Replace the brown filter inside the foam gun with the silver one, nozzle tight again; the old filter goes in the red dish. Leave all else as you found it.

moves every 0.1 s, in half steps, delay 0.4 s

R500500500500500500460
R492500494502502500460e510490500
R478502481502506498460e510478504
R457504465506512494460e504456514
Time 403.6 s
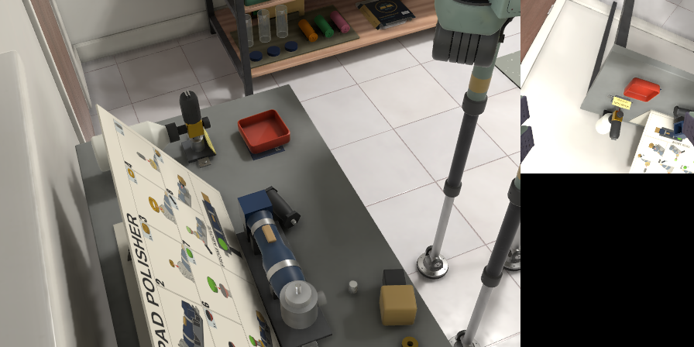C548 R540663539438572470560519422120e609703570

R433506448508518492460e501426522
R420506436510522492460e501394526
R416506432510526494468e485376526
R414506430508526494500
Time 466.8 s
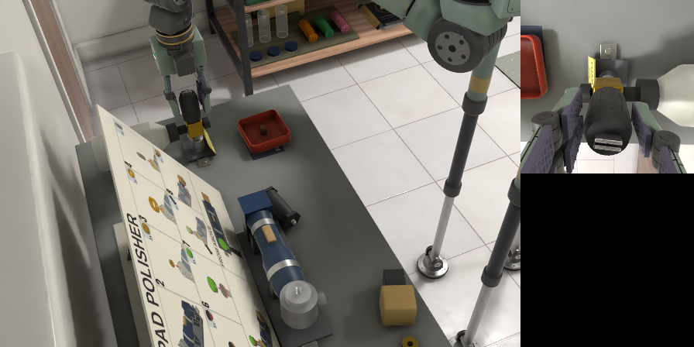C548 R454688471500600500411500455043e513641537

R500500500500388500500e502496500
R500502500500388500500
R500500500500386500500
R500500500500386500500e500504502
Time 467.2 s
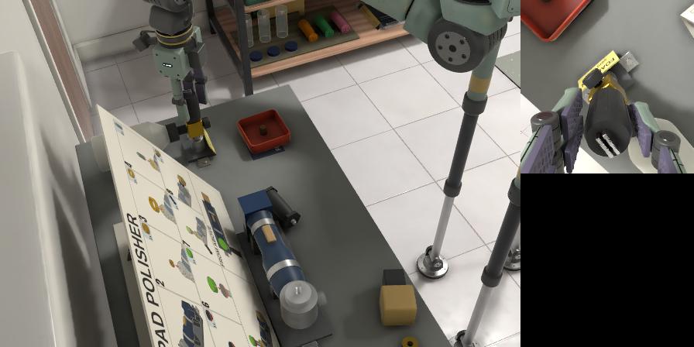C548 R454688471500600500473500404043e511646537

R500500500500386500500e504492502
R500500500500388500500
R498500500500386500500e498506500
R498502500500388500500e504494502
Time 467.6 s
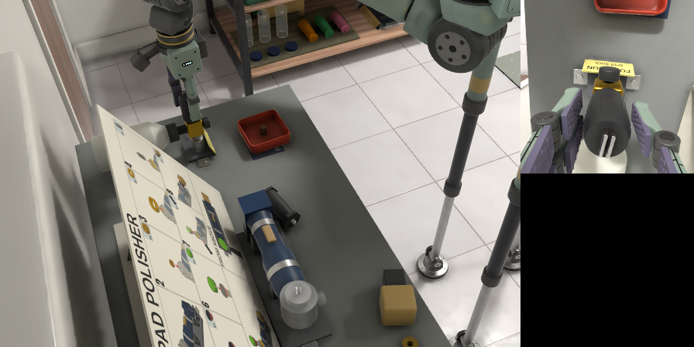C548 R453688470500600500551500414043e511647537

R500500500500388500500
R502500500500386500500
R500500500500386500500e502494500
R500500500500384500500
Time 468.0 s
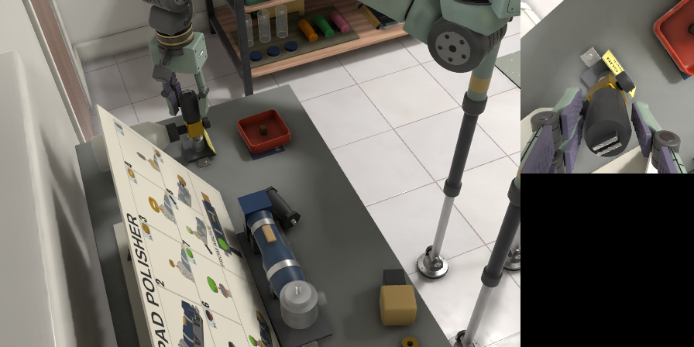C548 R453688470500600500598500479043e511647537

R500498502500386500500e500500500
R500502500500390500500e502496500
R500502500500386500500e504490500
R500498500500386500500
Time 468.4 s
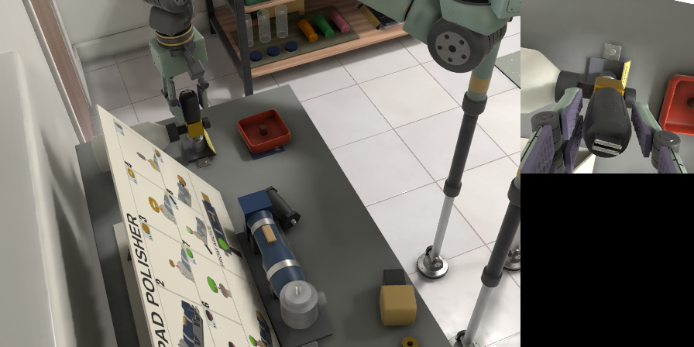C548 R453688470500600500581500558043e511647537

R500498500500384500500
R500500500500384500500
R500502500500392500482
R500500500500430500500
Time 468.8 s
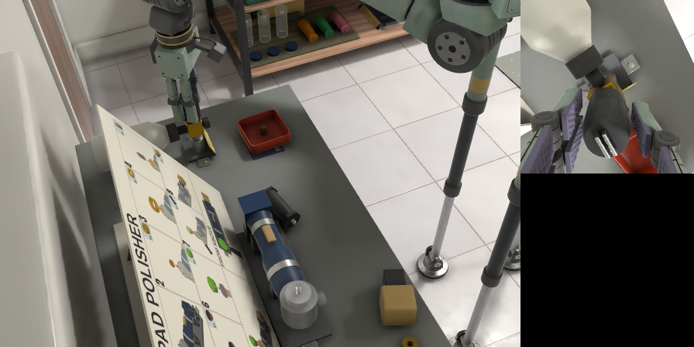C548 R454688471500600500514500599043e511646537

R500500500500474500500
hold
R500500500500508500500
R500500500500546500500
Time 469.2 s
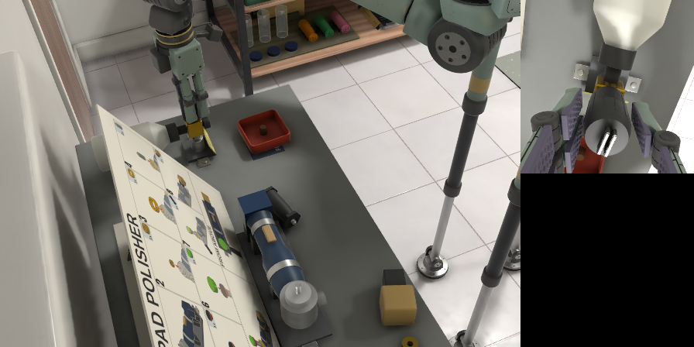C548 R453688471500600500440500580042e510650537

R500500500500588500500
R500500500500608500500
R500500500500612500500
R500500500500614500500
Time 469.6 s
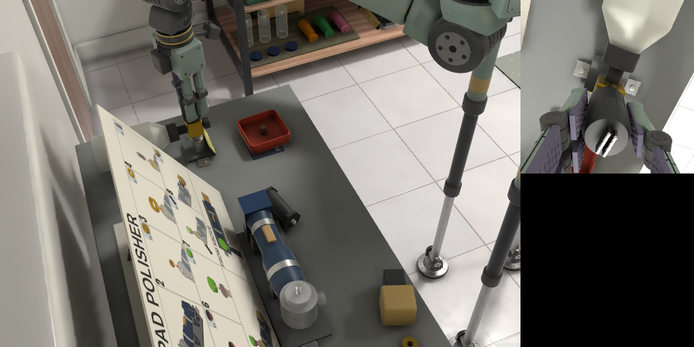C548 R453688471500600500441500580033e510651537

R500500500500614500500
R498500500500616500500
R498500500500614500500
R498500500500616500500
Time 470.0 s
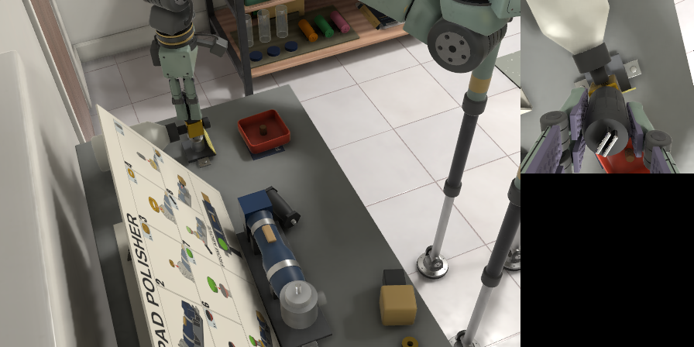C548 R454688471500600500513500599033e511647538

R500500502500614500500e512466496
R500500502500614500500
R500500502500614500500e502490498
R500500502500614500500
